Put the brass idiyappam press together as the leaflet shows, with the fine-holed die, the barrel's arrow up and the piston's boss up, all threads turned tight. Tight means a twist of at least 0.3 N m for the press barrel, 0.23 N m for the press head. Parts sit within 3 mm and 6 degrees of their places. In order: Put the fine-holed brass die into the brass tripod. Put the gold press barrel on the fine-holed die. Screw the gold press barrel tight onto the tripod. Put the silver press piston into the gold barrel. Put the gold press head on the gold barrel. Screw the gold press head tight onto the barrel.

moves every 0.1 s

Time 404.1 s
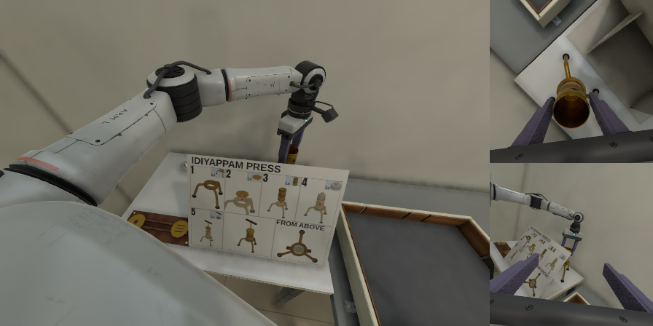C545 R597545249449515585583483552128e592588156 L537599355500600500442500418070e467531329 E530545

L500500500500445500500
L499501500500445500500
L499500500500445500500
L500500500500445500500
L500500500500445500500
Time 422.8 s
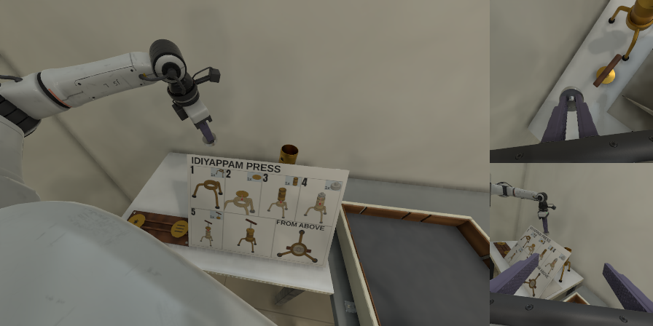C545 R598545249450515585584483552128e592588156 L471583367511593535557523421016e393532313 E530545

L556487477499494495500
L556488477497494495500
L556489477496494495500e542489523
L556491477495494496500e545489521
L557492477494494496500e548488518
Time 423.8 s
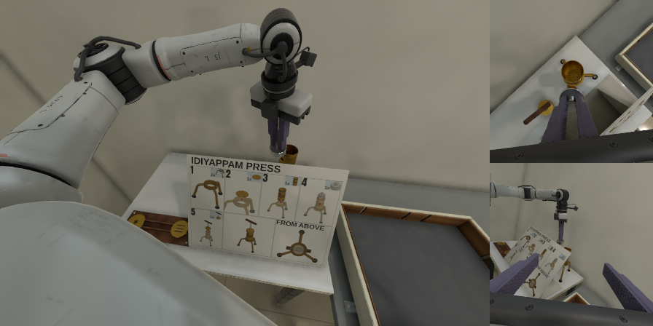C545 R597545249450515585584483552128e592588156 L525575344516597519573501432016e439523331 E530545

L509499496
hold
L500499500
hold
L501500501499500501500
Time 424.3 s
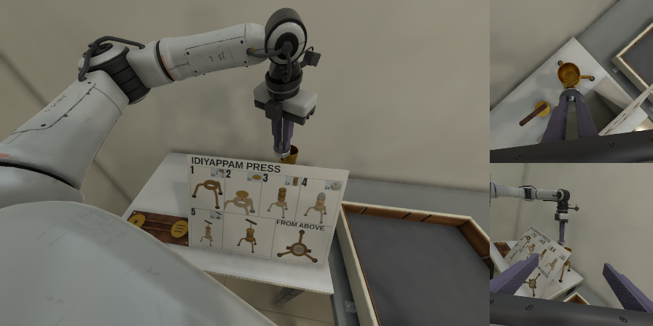C545 R598545249450515585584483552128e592588156 L527575344517597518574500432016e441523331 E530545

L505501506497500503500
L510502511495500505500
L516504517493500507500
L519504521492500508500
L519505521491500508500
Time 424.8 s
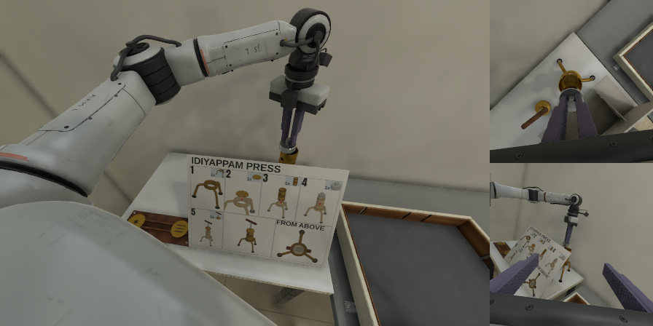C545 R598545249450515585584483552128e592588156 L534576352505600505574500432016e456523330 E530545

L515507516494500506500
L509509509497500504500
L503509505
L501509502500500500500
L500509500
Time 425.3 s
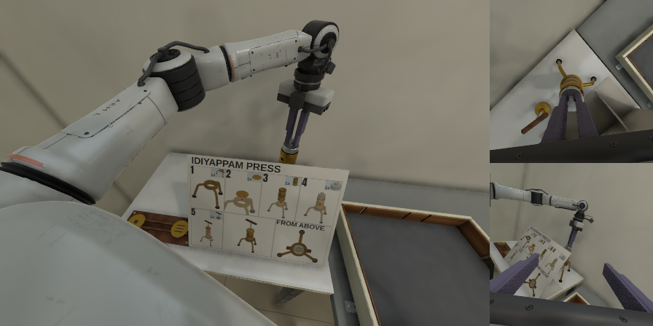C545 R598545249450515585584483552128e592588156 L538581356500600500574500433016e469525328 E530545

L500507500
L500505500
L500503500
hold
hold
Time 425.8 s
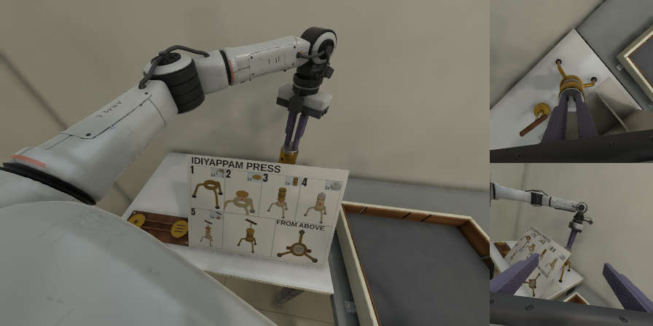C545 R598545249450515585584483552128e592588156 L538584356500600500574500432016e468526328 E530545

L500504500
L500509500
L500516500
L500521500
L500523500
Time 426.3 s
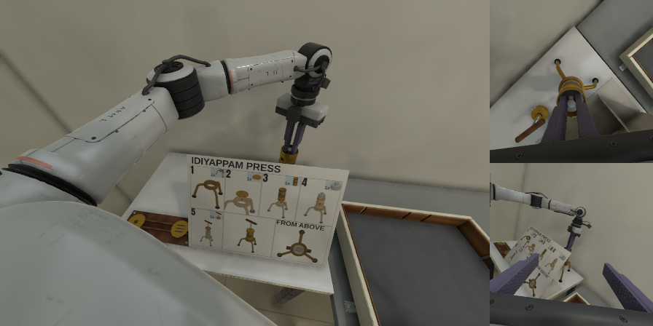C545 R598545249450515585584483552128e592588156 L538592356500600500574500432016e468529329 E530545

L500521500
L500515500
L500509500500500500510
L501503500500500500505
hold
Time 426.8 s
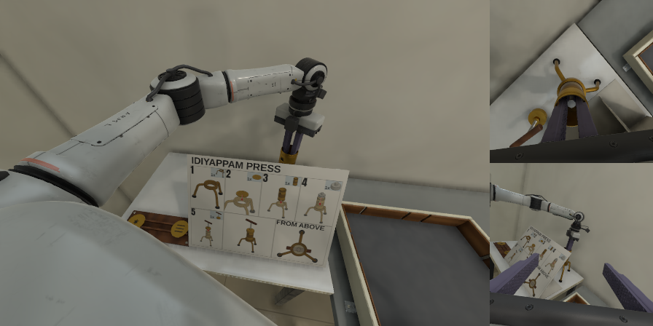C545 R598545249450515585584483552128e592588156 L538597356500600500574500433018e468533329 E530545

hold
L500500500
hold
hold
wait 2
L500489500
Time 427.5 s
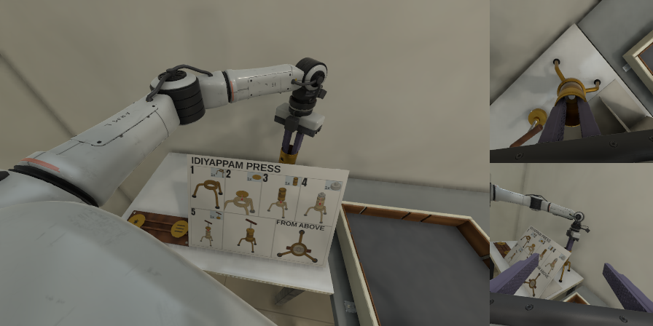C545 R598545249450515585584483552128e592588156 L538597356500600500574500433021e468533329 E530545

L500477500
L500461500500495500500
L499453500500488500500
L493463501503477497500
L486481501507468493540
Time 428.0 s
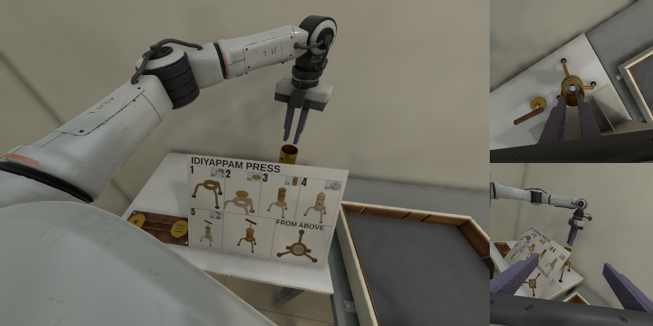C545 R597545249450514585584483552128e592588157 L536578356503600504589499453021e466524329 E530545

L477500503509466489540
L471512503509467486540
L467520502505466488540
L465522502499465491540
L464523503493463494524e467509498
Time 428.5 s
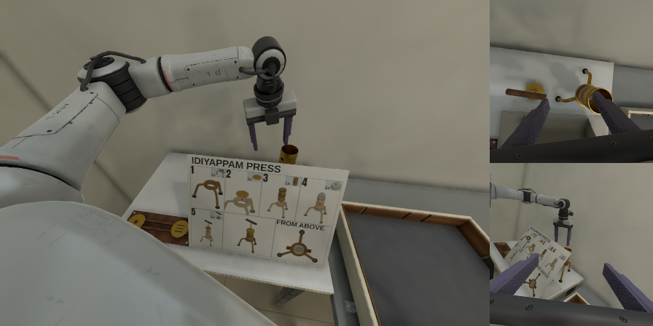C545 R598545249449514585583483552128e592588156 L519586358515597519597482516092e437528332 E530545

L463524504490462497500
L461524503488461500500
L461525503488461501500
L463523503488462503500
L466521503489466505500
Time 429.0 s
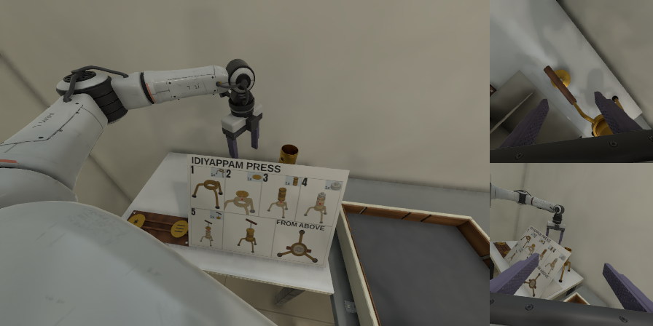C545 R598545249450515585583483552128e592588156 L499599359504600505561493579092e426534330 E530545

L476515502492475504500
L485509501496485503500
L493504500498493502500
hold
hold
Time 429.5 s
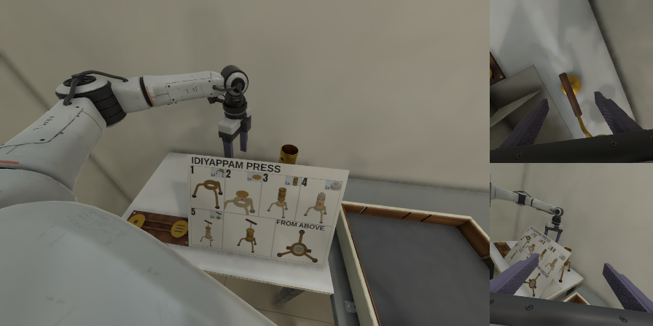C545 R598545249450515585584483552128e592588156 L493602360500600499543501590092e424535330 E530545

hold
L499510500501501500500
L499524500
L499542500500501500500
L500553501
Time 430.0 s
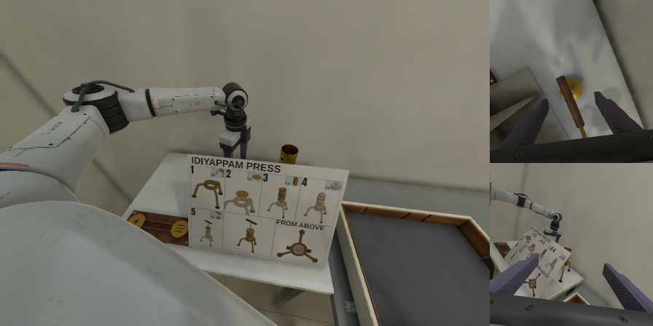C545 R598545249450515585584483552128e592588156 L492613360500600500544500590092e424539330 E530545

L500554500e505518500
L500548500
L499537501501500500500
L499527500
L500516500
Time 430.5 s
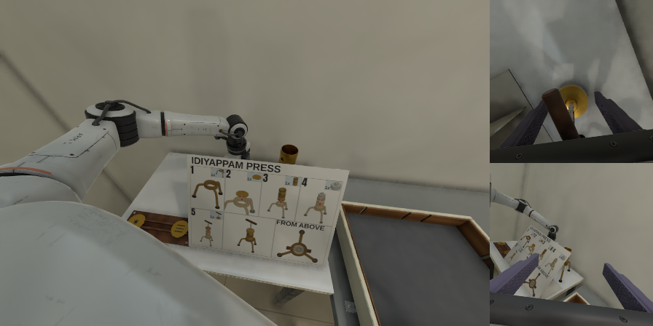C545 R598545249450515585584483552128e592588156 L492637360499600500545500589092e427548329 E530545

L500509500
hold
hold
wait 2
L501500500500500500490
L501500500500500500460
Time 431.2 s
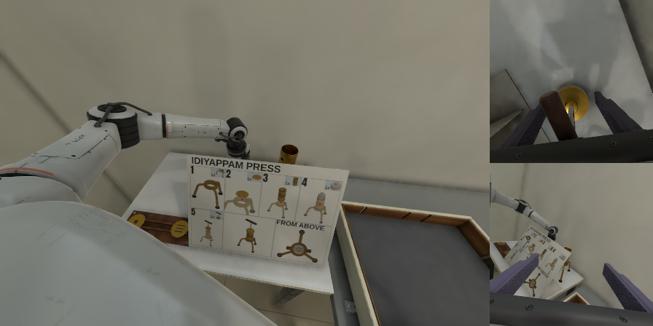C545 R598545249450515585584483552128e592588156 L492638360500600500545500589092e427549329 E530545

L501500499500500500460
L500500499500500500460
L500500500500500500460
L500500501500500500490
L500500500500500500490
L500499500500500500490
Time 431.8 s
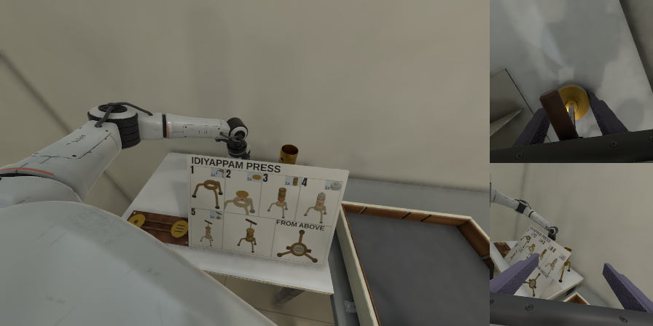C545 R598545249450515585584483552128e592588156 L492638360500600500545500589067e427549329 E530545

L500495500
L500488501
L500472501
L499456500
L500446500
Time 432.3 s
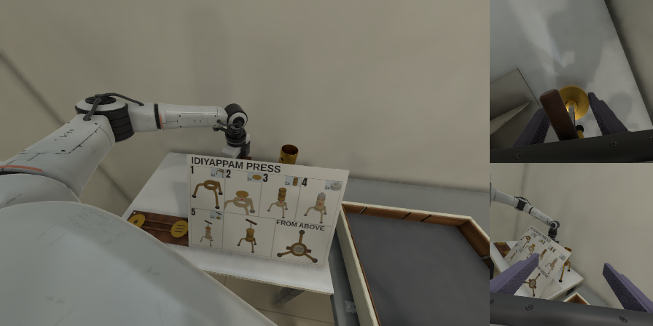C545 R598545249450515585583483552128e592588156 L492624360500600501545499589067e425545329 E530545

L500443500
L500442500
Re500500499 L501442499e500475500
L504445499501499499500
L508450499502498498500
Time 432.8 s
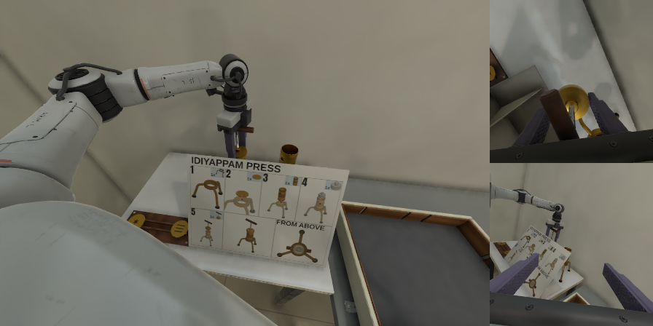C545 R597545249450515585583483552128e592588156 L493596360501600501544498590067e423532329 E530545

L516460498506497496500
L526470498509495493500
L536480497511492491500
L542487496511491490500
L545490495507491493500
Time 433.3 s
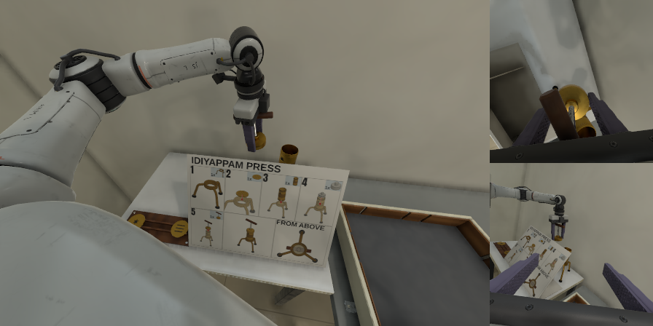C545 R598545249450515585583483552128e592588156 L511581358513597520530477592067e427527330 E530545

L545490496501491497500
L545491497493490502500
L544492496488490506500
L539495496487491507500
L531501496489492506500
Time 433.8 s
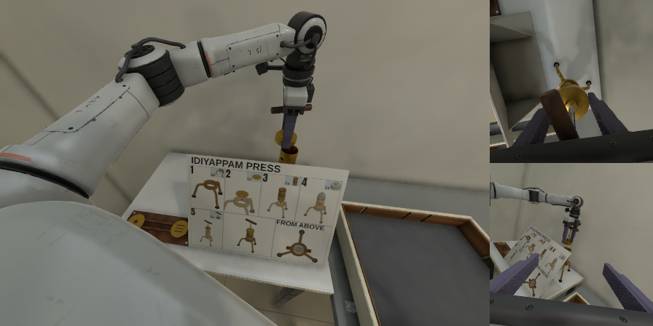C545 R597545249450515585584483552128e592588156 L532578356504600507516493599067e458524330 E530545

L519509498493493504500
L509514500497495502500
L502512501500496500500
L500508501
L500503500500499500500
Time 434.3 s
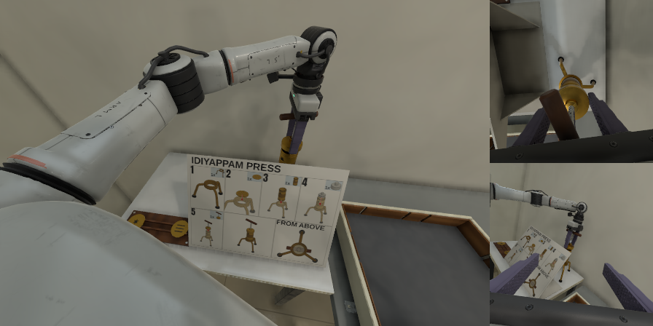C545 R598545249450515585583483552128e592588156 L538583356500600500507500600067e468526328 E530545

hold
L500499500
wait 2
L499501500
L498503499
L498505499
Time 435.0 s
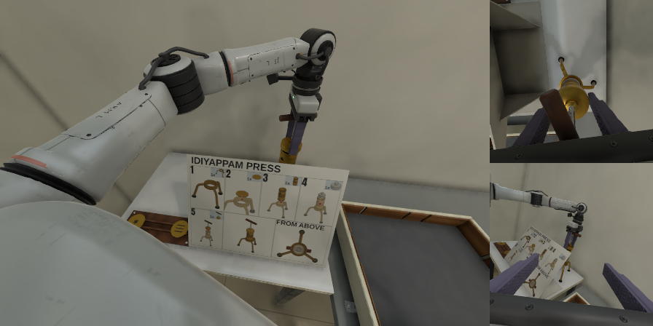C545 R598545249450515585584483552128e592588156 L537584356500600500506500600067e468527328 E530545

L499504500
L500504500
L500503500
L500504500
L500504500
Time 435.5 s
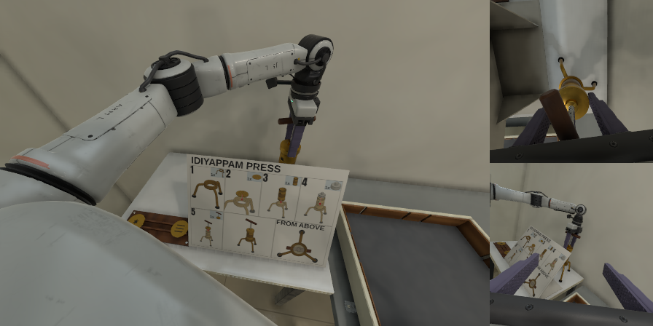C545 R598545249450515585584483552128e592588156 L537587356500600500506500600067e467528328 E530545

L500504500
L500504500
hold
hold
L500501500500504500500
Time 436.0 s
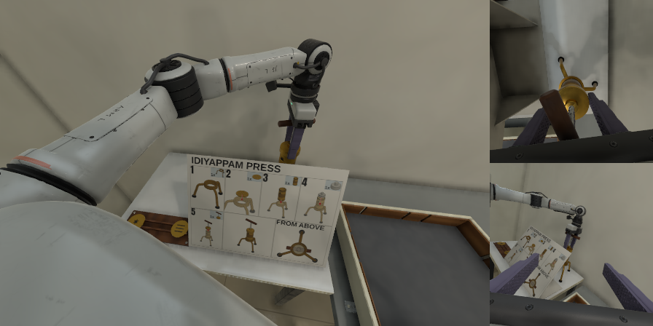C545 R598545249450515585584483552128e592588156 L537588355500600500506500600067e467529329 E530545

L500501500500523500500
L500501500500542500500
L500501500500551500500
L500501500500554500500
L499501500500554500500
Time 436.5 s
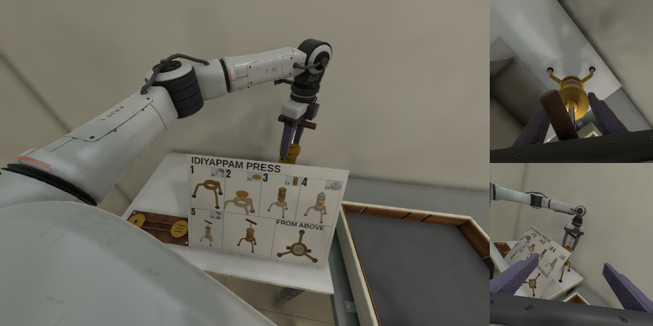C545 R598545249450515585584483552128e592588156 L537589356500600500572500570067e467529329 E530545

L499501500500554500500
L499501500500554500500
L499501499500553500500
L499501499500553500500
L499501499500554500500
